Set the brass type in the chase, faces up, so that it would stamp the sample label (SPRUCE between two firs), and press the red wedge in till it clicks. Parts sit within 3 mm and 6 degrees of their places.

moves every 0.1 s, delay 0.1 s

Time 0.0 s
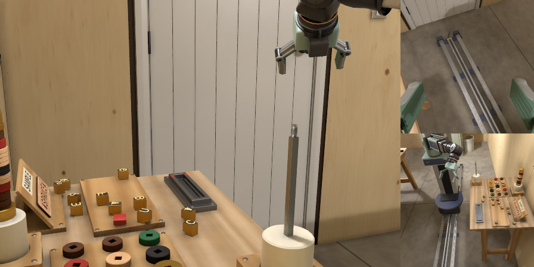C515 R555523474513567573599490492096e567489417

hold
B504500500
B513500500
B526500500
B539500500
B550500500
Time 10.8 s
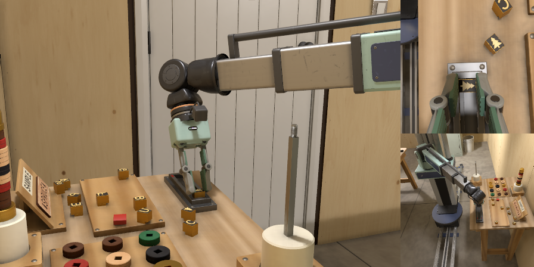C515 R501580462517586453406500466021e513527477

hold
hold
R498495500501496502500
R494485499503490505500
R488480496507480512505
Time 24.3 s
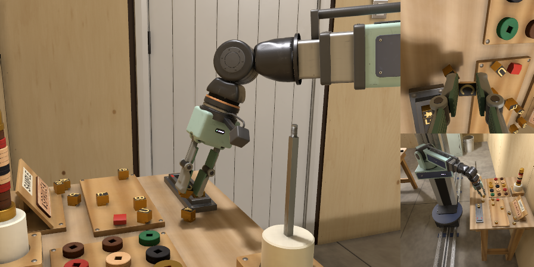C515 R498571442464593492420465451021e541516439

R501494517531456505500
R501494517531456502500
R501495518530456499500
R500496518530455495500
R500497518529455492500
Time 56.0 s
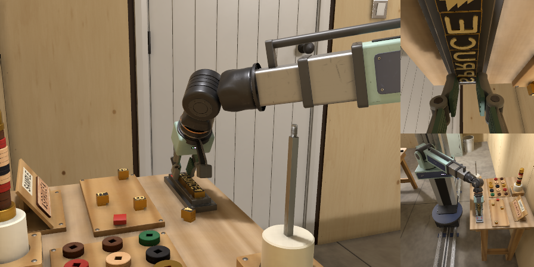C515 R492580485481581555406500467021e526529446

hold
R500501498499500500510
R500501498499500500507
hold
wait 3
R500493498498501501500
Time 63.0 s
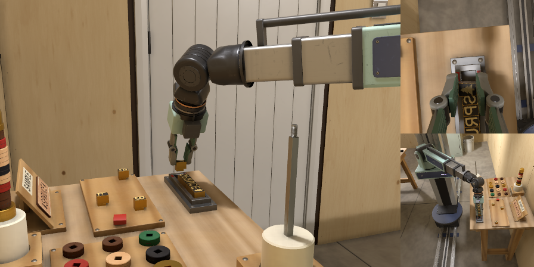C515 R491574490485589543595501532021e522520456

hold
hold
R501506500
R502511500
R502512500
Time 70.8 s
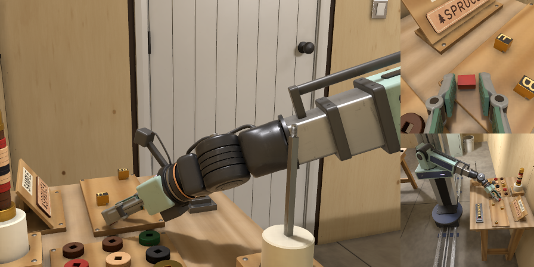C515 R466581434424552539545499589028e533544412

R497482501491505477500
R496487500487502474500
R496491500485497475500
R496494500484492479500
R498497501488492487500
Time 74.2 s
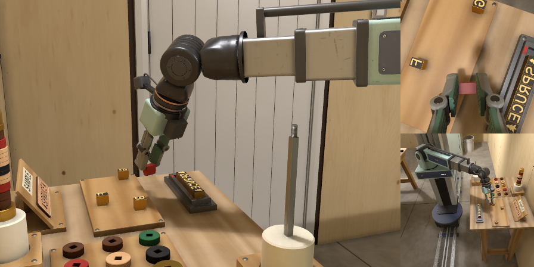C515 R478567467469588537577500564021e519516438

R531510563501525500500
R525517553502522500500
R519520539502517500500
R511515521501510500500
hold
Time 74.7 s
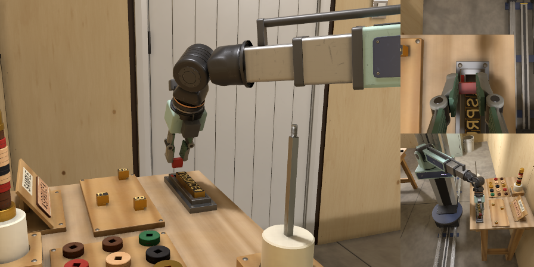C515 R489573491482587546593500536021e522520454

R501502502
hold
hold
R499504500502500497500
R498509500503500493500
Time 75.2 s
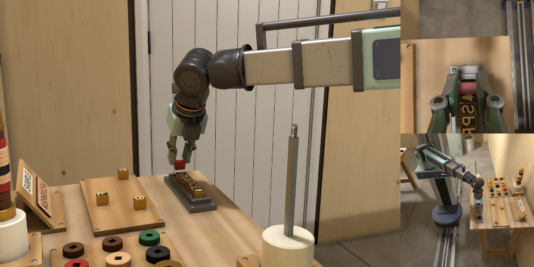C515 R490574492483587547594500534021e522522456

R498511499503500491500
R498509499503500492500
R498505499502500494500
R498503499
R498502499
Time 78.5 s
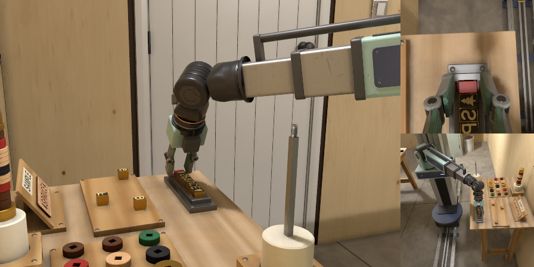C515 R490580492483587547594500534031e522527456

R500494500
R501482499
R505468494500500500540
R511457486500500500540
R518455476500500500540
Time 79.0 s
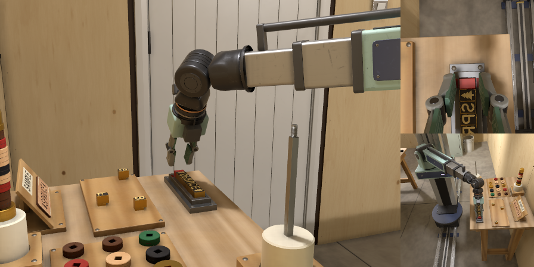C515 R491573491483587547594500534028e523522455

R523458469500500500540
R524465468500500500529
R520471474
R514480483
R507490492
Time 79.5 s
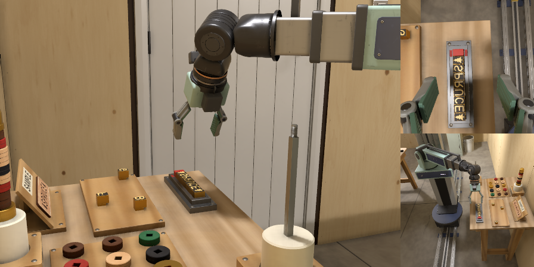C515 R500555478483587547594500534070e533507444

R502497497
hold
hold
hold
hold
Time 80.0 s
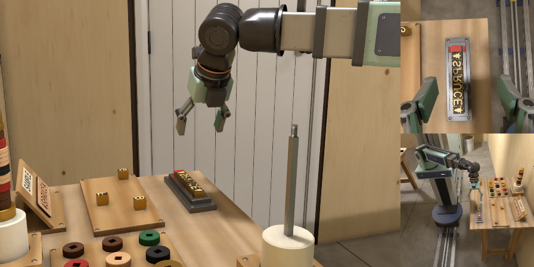C515 R501554477483587547594500534070e534505442

hold
hold
hold
hold
hold
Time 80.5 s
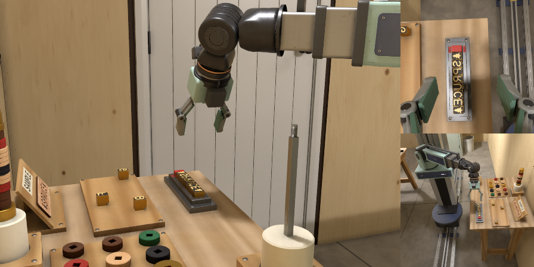C515 R501554477483587547594500534070e534505442

done
